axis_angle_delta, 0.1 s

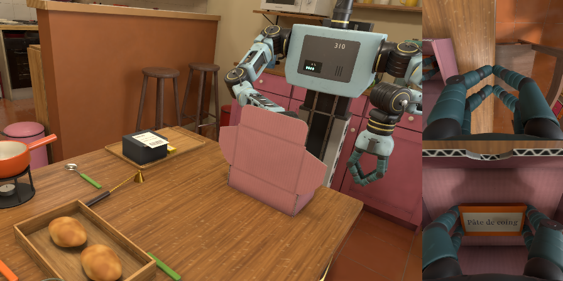R 476 5 19, 0 0 -100, 8 100 0, 95, tips 19 -55 132, 19 56 133, -19 55 132, -19 -55 132. L 474 246 150, 0 0 -100, 9 100 0, 0, tips 19 6 131, 19 -7 130, -19 -7 130, -19 6 130. Base. Camera 1305 266 521, -79 -47 -39, -55 83 10

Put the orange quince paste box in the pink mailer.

right position: 0.0 0.0 0.0; gripper: 9.8; thumb: 0.0 -0.2 0.0; index: 0.0 0.2 0.0; middle: 0.0 0.2 0.0; ring: 0.0 -0.2 0.0
left position: 0.0 0.0 0.0; rotation: 0.67 0.74 -0.01 0.1; thumb: 0.0 -0.3 -0.1; index: 0.0 0.4 -0.1; middle: 0.0 0.3 -0.1; ring: 0.0 -0.4 -0.1
base: 0.0 0.0 0.0
